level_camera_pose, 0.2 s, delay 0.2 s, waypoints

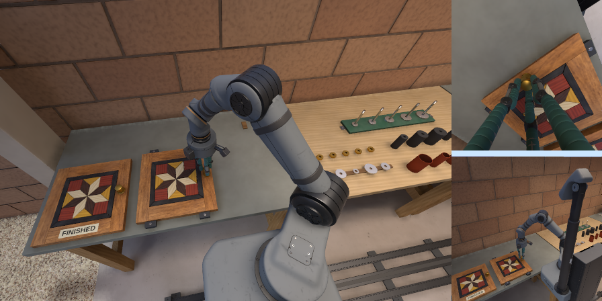R -81 702 454, 0 100 0, 29 0 -96, 26. Base. Head -10 52. Camera 767, 0 79 62, 100 0 0
R480676363500600500529500404026 B500500500 E500500

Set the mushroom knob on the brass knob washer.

R479677363500600500528499404017 B500501500 E499500
